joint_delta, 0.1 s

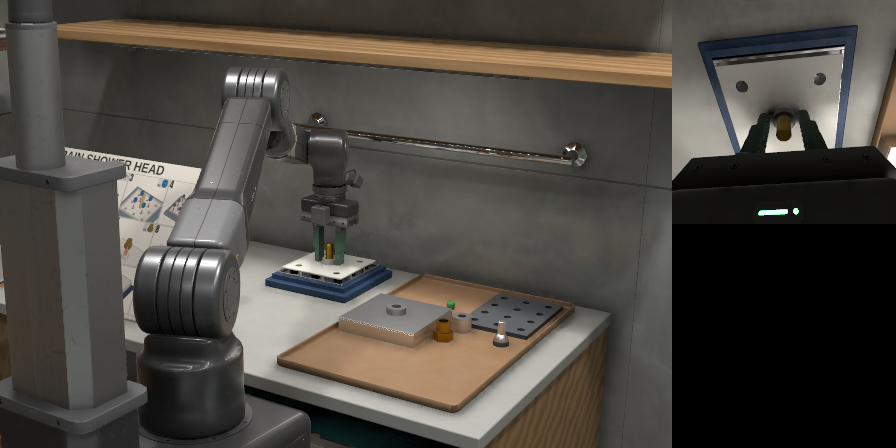R joints -24 69 37 0 74 23, 745 227 54, 0 0 -100, 1 -100 0, 37. Torso joints 476. Base. Camera -892 -849 677, 81 52 -27, 55 -84 1

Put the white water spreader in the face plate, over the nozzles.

R500500498500503499503 B500500500
